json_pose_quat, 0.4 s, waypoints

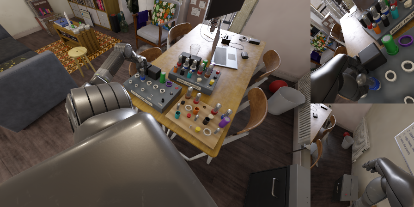R 552 -229 1336, 0 0 -100, 100 0 0, 96, tips 15 -12 123, 21 106 124, 4 106 125, -13 107 122, -28 104 102. L 311 679 895, 0 0 -100, -94 -34 0, 22, tips 14 -29 124, 24 -65 125, 6 -66 125, -10 -43 56, -22 -42 51. Base. Head 58 54. Camera 30 62 1452, 31 49 -81, 85 -53 0
{"right": {"position": [0.552, -0.229, 1.336], "rotation": [0.001, 0.707, 0.707, 0.000], "gripper": 0.096, "thumb": [0.015, -0.012, 0.123], "index": [0.021, 0.106, 0.124], "middle": [0.004, 0.106, 0.125], "ring": [-0.013, 0.107, 0.122], "little": [-0.028, 0.104, 0.102]}, "left": {"position": [0.311, 0.679, 0.895], "rotation": [0.000, 0.819, -0.574, 0.000], "gripper": 0.022, "thumb": [0.014, -0.029, 0.124], "index": [0.024, -0.065, 0.125], "middle": [0.006, -0.066, 0.125], "ring": [-0.010, -0.043, 0.056], "little": [-0.022, -0.042, 0.051]}, "base": [0.000, 0.000, 0.000], "head": [1.008, 0.950]}

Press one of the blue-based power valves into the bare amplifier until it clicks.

{"right": {"position": [0.552, -0.230, 1.336], "rotation": [0.000, 0.707, 0.707, 0.000]}, "left": {"position": [0.307, 0.677, 0.874], "rotation": [0.004, 0.819, -0.574, -0.002], "gripper": 0.007, "thumb": [0.020, -0.064, 0.109], "index": [0.021, -0.046, 0.118], "middle": [0.005, -0.048, 0.118]}}
